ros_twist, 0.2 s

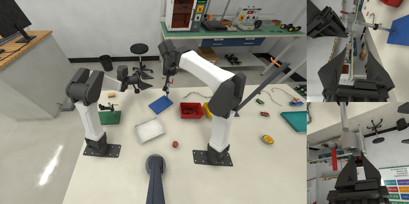R 487 -52 204, 73 -2 -68, 3 100 -1, 17. L 457 53 164, 35 -93 -11, -7 10 -99, 61. Camera -85 5 639, 62 4 -78, 7 -100 0

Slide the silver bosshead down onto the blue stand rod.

right_twist: {linear: {x: 0.010, y: -0.014, z: -0.004}, angular: {x: -0.01, y: 0.02, z: 0.00}}
right_gripper: {position: 0.007}
left_twist: {linear: {x: 0.000, y: 0.000, z: 0.000}, angular: {x: 0.00, y: 0.00, z: 0.00}}
left_gripper: {position: 0.061}
